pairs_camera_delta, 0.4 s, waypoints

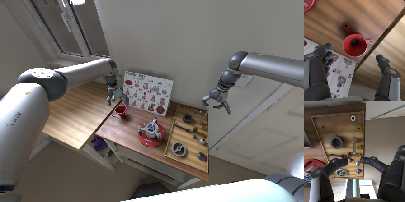R 381 38 659, 0 70 72, 94 25 -24, 26, tips 0 -23 129, 23 103 129, 0 21 131, -23 103 129. L -249 17 761, 0 70 72, -100 7 -6, 113, tips 0 66 145, 23 -65 147, 0 -65 147, -23 -65 147. Base. Camera 699, 0 -70 -71

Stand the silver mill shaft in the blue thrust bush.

R: position x=+1 y=+47 z=+47 grip=-1 thumb thumb_x=+0 thumb_y=+0 thumb_z=+0 index index_x=+0 index_y=+0 index_z=+0 middle middle_x=+0 middle_y=+0 middle_z=+0 ring ring_x=+0 ring_y=+0 ring_z=+1 | L: position x=+0 y=+0 z=+0 grip=+1 thumb thumb_x=+0 thumb_y=+0 thumb_z=+0 index index_x=+0 index_y=+0 index_z=+0 middle middle_x=+0 middle_y=-1 middle_z=+0 ring ring_x=+0 ring_y=+0 ring_z=+0 | base forward=+0 left=+0 turn_left=+0.0
